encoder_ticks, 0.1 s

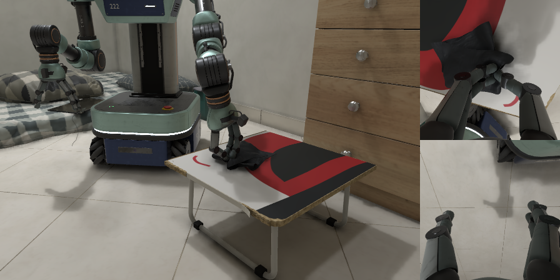R joints -13 0 128 0 -115 -90, 328 -238 297, 0 0 -100, 0 100 0, 126, tips 0 -75 146, 12 74 147, -12 74 147. L joints 40 11 44 -4 -94 129, 561 390 238, -19 19 -96, 70 -66 -27, 0, tips 0 15 143, 12 4 145, -12 3 144. Torso joints 194. Camera 1352 424 559, -94 -10 -34, -11 99 0
1903,2049,3506,2049,739,1025,126,0,-75,146,12,74,147,-12,74,147,2508,2173,2547,2001,975,3511,0,0,15,143,12,4,145,-12,3,144,194

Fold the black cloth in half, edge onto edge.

1903,2049,3506,2049,739,1025,126,0,-75,146,12,74,147,-12,74,147,2525,2164,2508,1995,1001,3517,0,0,-3,135,12,18,136,-12,16,136,194
